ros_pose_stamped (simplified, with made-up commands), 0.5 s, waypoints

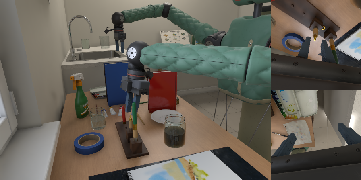R 659 -556 267, 0 0 -100, 0 -100 0, 110. L 855 162 136, 20 5 -98, -26 96 0, 28. Base. Camera 1076 780 439, -34 -88 -32, -93 38 -4
right_pose: {position: {x: 0.6588, y: -0.5556, z: 0.2666}, orientation: {x: -1.000, y: 0.000, z: 0.001, w: 0.001}}
right_gripper: {position: 0.1100}
left_pose: {position: {x: 0.8549, y: 0.1620, z: 0.1361}, orientation: {x: -0.132, y: 0.986, z: 0.013, w: 0.105}}
left_gripper: {position: 0.0279}
base: {forward: 0.0000, left: 0.0000, turn_left: 0.000}

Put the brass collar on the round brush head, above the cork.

right_pose: {position: {x: 0.6593, y: -0.5552, z: 0.2675}, orientation: {x: -1.000, y: 0.000, z: 0.001, w: 0.000}}
left_pose: {position: {x: 0.8448, y: 0.1801, z: 0.1487}, orientation: {x: -0.405, y: 0.912, z: 0.009, w: 0.056}}
base: {forward: 0.0000, left: -0.0003, turn_left: -0.001}
